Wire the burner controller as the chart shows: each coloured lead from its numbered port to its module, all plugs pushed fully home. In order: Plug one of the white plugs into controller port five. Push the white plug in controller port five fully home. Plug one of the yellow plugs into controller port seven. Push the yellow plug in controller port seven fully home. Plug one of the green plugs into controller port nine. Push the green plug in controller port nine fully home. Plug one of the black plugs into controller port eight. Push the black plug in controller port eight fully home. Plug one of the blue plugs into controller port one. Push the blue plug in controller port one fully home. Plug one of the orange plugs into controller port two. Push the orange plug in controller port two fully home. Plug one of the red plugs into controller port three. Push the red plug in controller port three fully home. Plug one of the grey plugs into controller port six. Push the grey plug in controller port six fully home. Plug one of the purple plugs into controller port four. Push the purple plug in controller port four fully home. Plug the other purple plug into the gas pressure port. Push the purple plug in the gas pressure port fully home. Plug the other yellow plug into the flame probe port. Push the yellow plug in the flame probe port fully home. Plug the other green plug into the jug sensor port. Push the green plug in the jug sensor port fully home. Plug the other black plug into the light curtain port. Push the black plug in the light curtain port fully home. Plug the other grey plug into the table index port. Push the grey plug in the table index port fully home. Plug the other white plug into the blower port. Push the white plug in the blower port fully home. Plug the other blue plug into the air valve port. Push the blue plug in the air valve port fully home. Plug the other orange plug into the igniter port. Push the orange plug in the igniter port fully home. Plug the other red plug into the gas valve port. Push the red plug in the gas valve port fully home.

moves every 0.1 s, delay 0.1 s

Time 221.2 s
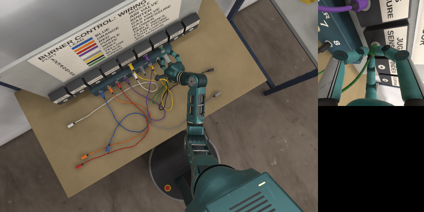C583 R507778349459531586553432550013t500486653i515508652m488507653e538760244

Rt500516491i478487486m521488485
hold
hold
Rt500515491i478487486m520489486
R500501501499501500500t500518489i474485482m524486482
R498500502498502500500t500520487i472484479m527485479
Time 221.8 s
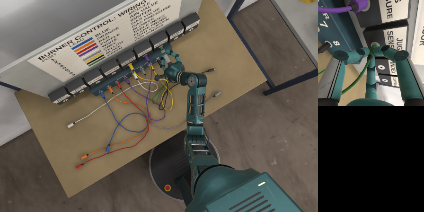C583 R506778349459531586553432550009t500488651i513507652m490506651e538760244

R497500504
R496501506499501499500
R496501508m526486480
R495502510
R494502511
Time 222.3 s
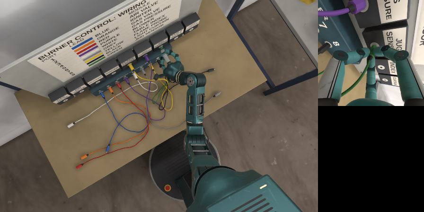C583 R506778350461532586554432550008t500489650i513507651m490506651e538760245

R493502512
R494502511
hold
R497502506
R500502501
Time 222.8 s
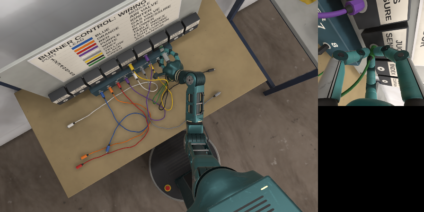C583 R505778351461532586554432550008t500489650i513507651m490506651e538760246

R502502498
hold
hold
hold
R501501498t500515492i478487486m520488486
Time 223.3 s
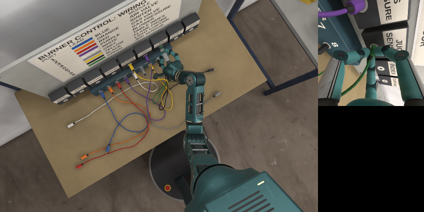C583 R505778350461532586554432550008t500489650i513507651m490506651e538760245

Rt500505497i492495496m507496496
R502502497t500499500i501500500m499500500
R502501496t500499500
R503501495t500499500i501501500m499501500
R503500496t500498499i500500499m499501499
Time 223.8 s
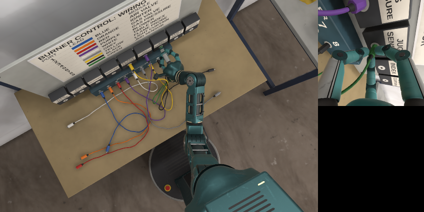C583 R506778350461533586554432550013t500487651i516509652m489507652e538760244

R501500497t500497500i501501499m498501500
R500500499t500498500m498501500
hold
Rt500499500m497502500
R501498499t500497501i500500501m496502501
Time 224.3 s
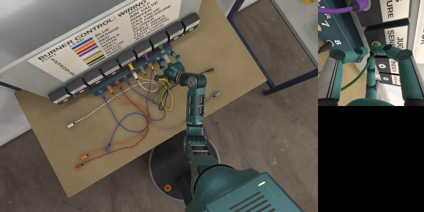C583 R507778348461533586554432550017t500484651i517510651m487508651e538760243

R504491491t500496502i501500501
R507484481499500501500
R510482465497502502500t500498501
R511485451495503503500m499501500
R510489438493504504500t500499500
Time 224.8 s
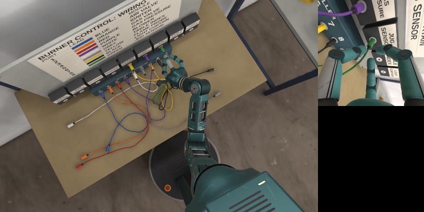C583 R510773338462535586556435551023t500480652i517510652m483510652e539762238

R509491432492504505500
R508492429490505506500
R507493431489506507500
R508496440488508510500
R510500454488510513500
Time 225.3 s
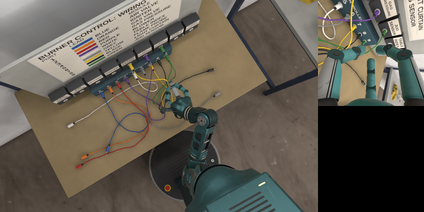C583 R515768304466545582566450555024t500479652i517510652m482510652e537764211

R517507480489512518500
R525514504490516523500
R536519526492519525500
R543520538493522524500
R547517544493525520500
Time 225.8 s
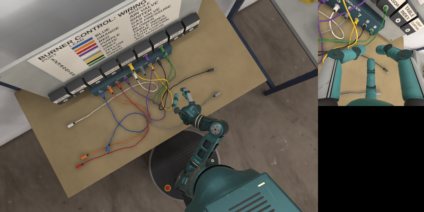C583 R528774302470548582591488540024t500479652i517510652m482510652e531763204

R546514546491527517500
R536511545487527512500
R525510544484528507500
R513510540482527500500
R505511534481527495500
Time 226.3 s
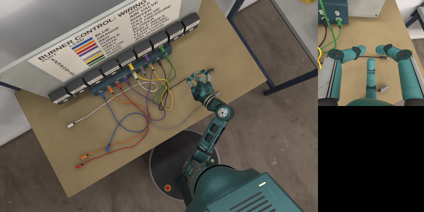C583 R547781325497562578599513493024t500479652i517510652m482510652e538764219

R501511526482527491500
R502511519485527488500
R503513515488527486500
R505516512491528485500
R505523510493528483500
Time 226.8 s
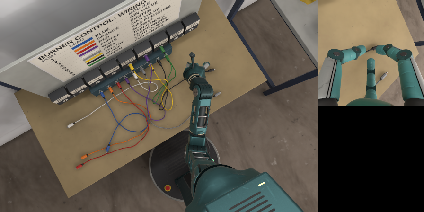C583 R550789335541577549584488448024t500479652i517510652m482510652e539763233

R505530507494526483500
R504534504495520484500
R504535500496514487500
R504529498497508491500
R503519497498504495500
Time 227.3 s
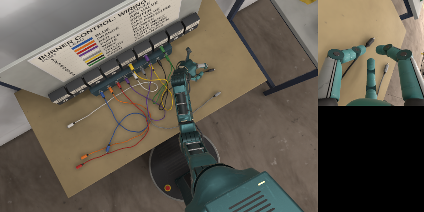C583 R554805337573565521553463424024t500479652i517510652m482510652e533759246

R501509498
hold
hold
hold
R511503503
R523507505
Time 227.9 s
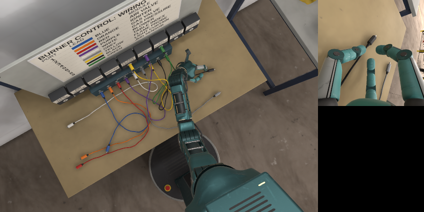C583 R555808336576563518551461423024t500479652i517510652m482510652e532759247

R529512507500499500500
R527516506
R519517505
R510516503
R503510501
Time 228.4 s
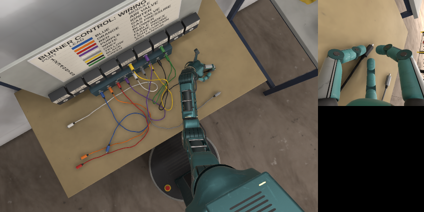C583 R567814339576563519551461424024t500479652i517510652m482510652e536758250

hold
Rt500497501m499501501
R500505498499500501500
Rm498501501
Rt500496502m498501502
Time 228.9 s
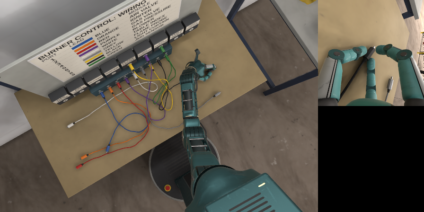C583 R567816340576562520552461424022t500482651i517510652m483510652e536758251

Rt500499502i498499500m500500501
Rt500502501i496498500m503499501
Rt500503501m503498500
Rt500503500i496498500m504498500
R501504498t500502499i496498498m504498498
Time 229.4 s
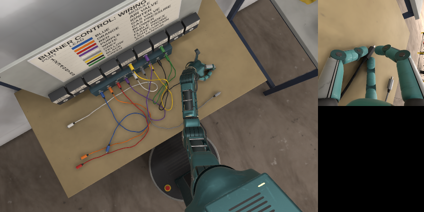C583 R567816340575563520552462424016t500484652i515508652m486508652e536758251

Rt500505497i492495495m509495495
Rt500508495i489494493m512493492
Rm511493493
Rt500509496m512493493
Ri497498499m512493494
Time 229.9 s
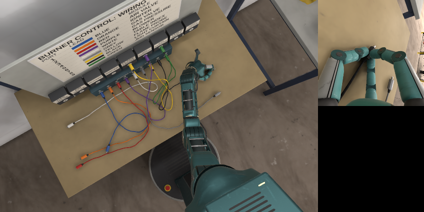C583 R567816340575563520552461424007t500486651i505503647m487507651e536758251

hold
R500501498
R500494499499500500500
R499486501499498500500
R496475507498491499500t500507497i499500500m510494495
R492471511496484499500t500505498i502501501m508495496
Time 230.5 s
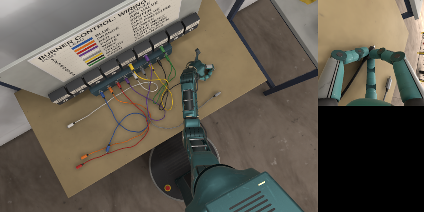C583 R567814340575563520553461425006t500486651i504503647m487507652e536758250

R489470515496479499500m508495496
R489473517496476499500t500506497i501500500m508494495
R490477516497474498500t500505498i501500500m507495496
R491480513498474498500t500506497i499499499m508494495
R492483511498474499500t500505498i500500501m506495497
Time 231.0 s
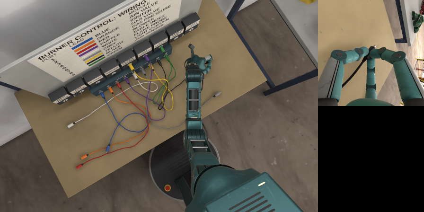C583 R562800348565563542575455451008t500485651i506503648m487507652e538759249

R493483510499474499500t500507497i499500500m508494496
R493483510499473498500t500508497i498499499m509494495
R492483510499473497500t500509496i497498498m511493494
R491483511499474497500i496498497m512492493
R491482512499474497500i497498498m512492493
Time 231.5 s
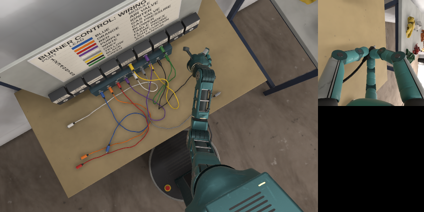C583 R557791353541563566587452491007t500486652i505503648m487508652e541758249

R491482511500474498500i498499499m512492493
R491482510500474498500m512492493
R492484510500474498500t500507497i501500501m510493495
R492483511500474498500t500508496i499500500m511492494
R493484510499474498500t500509495i499499499m511492493
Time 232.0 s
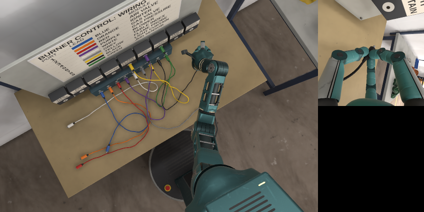C583 R551782359510561578580448531006t500486652i504502647m487508652e546754257

R493483510499474498500m511492493
R493484509500475499500m511492493
R492487509500477500500t500509496m511492493
R491495510500484500500t500507497i500500501m509493495
R491502512500491500500t500506498i502501502m507494496
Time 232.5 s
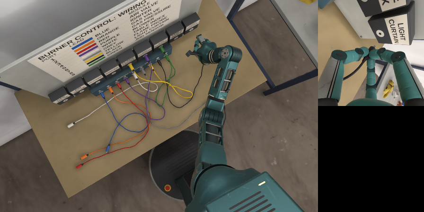C583 R546774364476562575557447562006t500486651i504503647m487507652e553745270

R493504508m507494496
Rt500506497m507494496
Rt500504498i503502501m503496498
Rm503496498
R500500500i502501500m504495497
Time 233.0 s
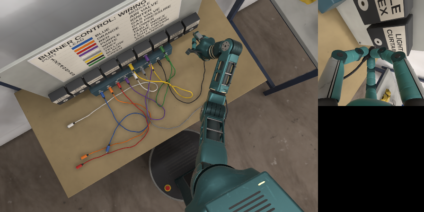C583 R544775367470562573552447567008t500485652i506504649m487508652e553742274

R499500503m505495497
R497500506499500499500t500505498i499500500m505495497
R496500507m505495497
R496500506500501500500m505495497
R496500505m505495497
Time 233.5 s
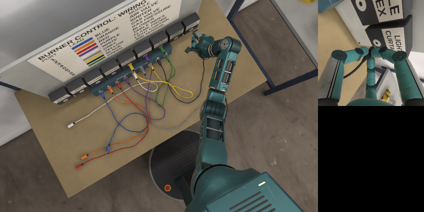C583 R543775369471562572552447567010t500485652i508505649m487508652e553740276

R497500504502500501500m505495497
R498500503504499502500m505495497
R500501501506498504500m505495497
R500501501508498505500m505495497
R500501501508498505500m505495497
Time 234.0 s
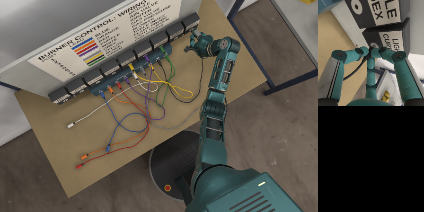C583 R542775371468558575553445565009t500485652i508504649m487508652e553741276

R499501502m505495497
R498500503t500506497i498499499m506494497
R497500504t500508496i497498497m508493495
R497499504t500509496i495497497m509492495
R497499505t500509495i495497497m511491493
